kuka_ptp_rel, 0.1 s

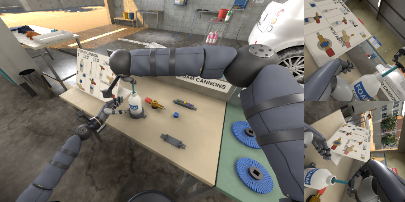R joints 106 -2 -96 86 56 -71 30, 574 140 1049, 51 -34 -79, 57 82 1, 13, tips 15 28 125, 15 66 126, 7 45 63, -10 43 57, -22 42 51. L joints -4 34 -6 108 100 -16 25, 546 206 907, 40 -92 0, -92 -40 0, 91, tips 15 6 124, 21 -100 125, 4 -100 125, -12 -101 122, -28 -101 104. Torso joints 644. Base. Head 5 45. Camera 131 7 1358, 71 6 -70, 8 -100 0

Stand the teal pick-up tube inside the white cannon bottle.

R: PTP_REL {A1 -3.31, A2 0.15, A3 0.89, A4 0.52, A5 -3.34, A6 -1.00, A7 -0.14}
R: GRIP(0.0)
L: PTP_REL {A1 -0.02, A2 0.14, A3 -0.06, A4 0.13, A5 -0.10, A6 0.13, A7 0.21}
L: GRIP(91.8)
